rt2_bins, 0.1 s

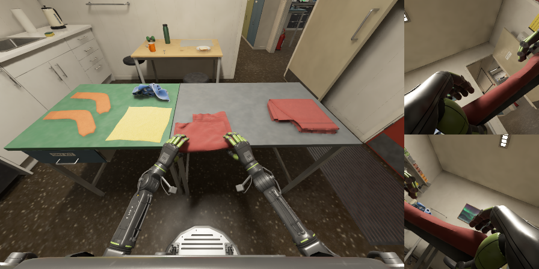R 497 -121 818, 78 48 -40, 35 20 92, 68, tips 15 6 125, 21 88 125, 4 90 125, -12 91 122, -28 92 108. L 492 84 810, 78 -48 -41, -34 22 -91, 63, tips 15 -10 125, 21 -86 125, 4 -88 125, -12 -88 122, -28 -90 109. Base. Head 0 48. Camera 99 -1 1328, 67 0 -74, 0 -100 0

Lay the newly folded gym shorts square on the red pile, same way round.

0 128 128 128 127 128 129 108 128 130 128 128 127 128 128 128 128 128 127 128 128 128 128 128 128 129 128 128 128 118 128 128 128 128 128 128 128 128 128 128 128 128 128 129 128 128 128 128 128 128
